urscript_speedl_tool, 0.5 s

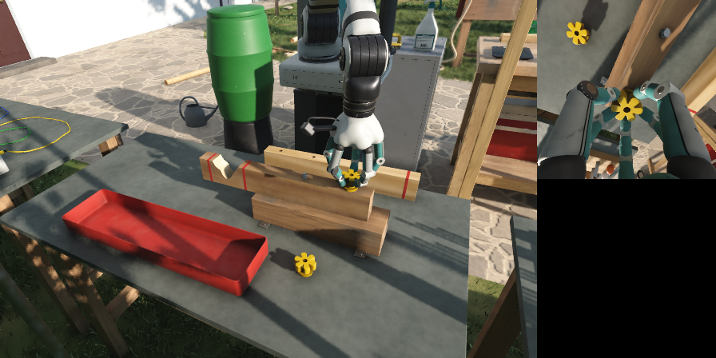R 158 412 605, 0 100 1, 82 0 58, 38, tips 0 -29 146, 29 -9 146, 16 24 146, -15 18 146, -23 -7 145. Base. Camera 584, -3 56 83, 100 6 0

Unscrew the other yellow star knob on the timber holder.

speedl(in_tool([-0.001, 0.000, -0.001, 0.00, -0.01, -0.63]), a=5)
rq_move(184)
set_thumb([0.000, -0.020, 0.007])
set_index([0.026, -0.008, 0.007])
set_middle([0.013, 0.022, 0.008])
set_ring([-0.021, 0.019, 0.008])
set_little([-0.022, -0.005, 0.006])
set_base([0.000, 0.000, 0.000])
